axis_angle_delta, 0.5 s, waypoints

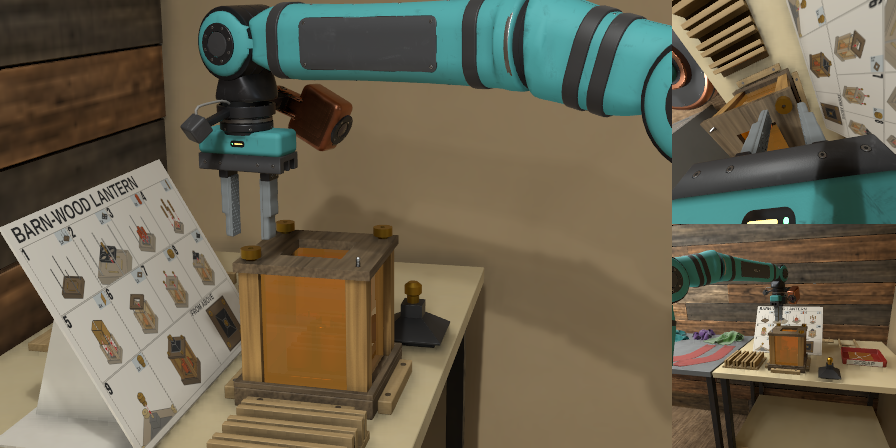R 729 -146 229, 0 0 -100, 100 0 0, 38. Camera 160 847 518, 40 -88 -24, -91 -41 -2

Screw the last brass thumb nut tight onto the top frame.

position: -0.5 -9.8 2.2; rotation: 0.07 0.07 1.00 1.5; gripper: 4.1
